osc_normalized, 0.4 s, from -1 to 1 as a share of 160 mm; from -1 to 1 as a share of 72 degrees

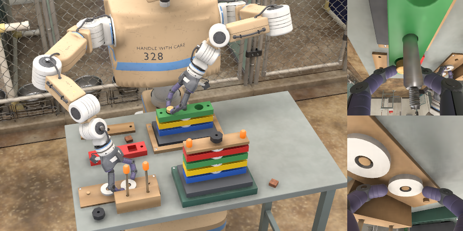R 545 -242 872, 31 37 -87, -76 64 0, 48, tips 0 -32 130, 0 32 130. L 319 -47 990, 10 -56 -82, 98 17 0, 20, tips 0 17 146, 0 -19 146. Base. Camera 1748 -357 2168, -75 17 -64, 22 97 -1

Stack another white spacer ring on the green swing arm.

[0.002, -0.005, -0.008, 0.000, 0.000, 0.000, 0.45, 0.000, 0.062, 0.000, 0.000, -0.031, 0.007, 0.000, 0.000, 0.000, 0.000, 0.000, 0.000, 0.92, 0.000, 0.038, 0.016, 0.000, -0.053, 0.019, 0.000, 0.000, 0.000]
